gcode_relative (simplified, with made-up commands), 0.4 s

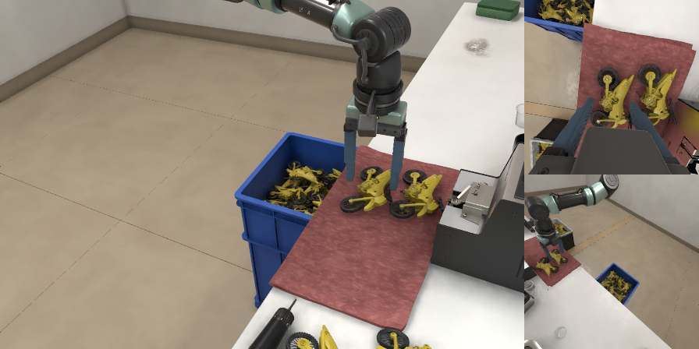R 458 -259 792, 0 1 -100, 77 -63 -1, 60. Camera 169 -836 1314, 15 77 -62, 96 -26 -9

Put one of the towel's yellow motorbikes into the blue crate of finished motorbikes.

G91 G1 X0.2 Y0.2 Z-18.8
